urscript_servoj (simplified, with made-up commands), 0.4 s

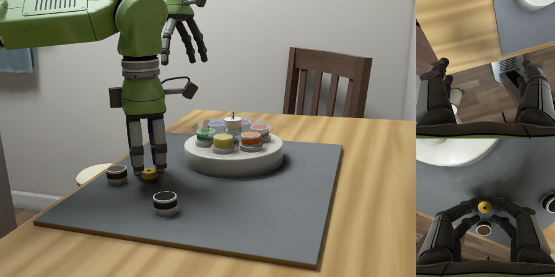R joints -23 -22 61 54 38 -115 118, 427 -51 39, 0 -1 -100, 54 -84 0, 21, tips 18 -19 145, 18 18 145, -18 17 145, -18 -19 145. L joints 29 -39 60 98 120 160 159, 346 301 167, 11 -12 -99, -28 -96 9, 126, tips 18 74 147, 18 -74 147, -18 -74 147, -18 74 147. Torso joints 806. Base. Camera 771 -701 311, -32 90 -30, 94 33 -3
right: servoj([-0.4039, -0.3882, 1.0692, 0.9473, 0.6575, -2.0008, 2.0621])
right: rq_move(213)
right: set_thumb([0.018, -0.019, 0.145])
right: set_index([0.018, 0.018, 0.145])
right: set_middle([-0.018, 0.017, 0.145])
right: set_ring([-0.018, -0.019, 0.145])
left: servoj([0.5104, -0.6746, 1.0437, 1.7132, 2.0930, 2.7865, 2.7834])
left: rq_move(0)
left: set_thumb([0.018, 0.074, 0.147])
left: set_index([0.018, -0.074, 0.147])
left: set_middle([-0.018, -0.074, 0.147])
left: set_ring([-0.018, 0.074, 0.147])
set_torso([0.806])
set_base([0.000, 0.000, 0.0000])

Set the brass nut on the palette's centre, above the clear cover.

right: servoj([-0.4058, -0.3666, 1.0289, 0.9338, 0.6298, -1.9473, 2.0361])
right: rq_move(210)
right: set_thumb([0.018, -0.019, 0.146])
right: set_index([0.018, 0.019, 0.147])
right: set_middle([-0.018, 0.020, 0.147])
right: set_ring([-0.018, -0.019, 0.146])
set_base([0.000, 0.000, -0.0001])
